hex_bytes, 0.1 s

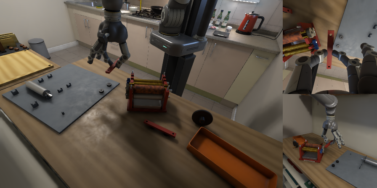R -103 290 550, -3 100 1, -96 -4 28, 10, tips 0 -18 175, 30 102 173, 0 15 177, -30 96 176. Base. Camera 480, 4 65 76, 100 -7 0

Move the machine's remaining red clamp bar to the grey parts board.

7EC8CA8D28087F38B4FFF8008008008007D0819800800800800800800800800800
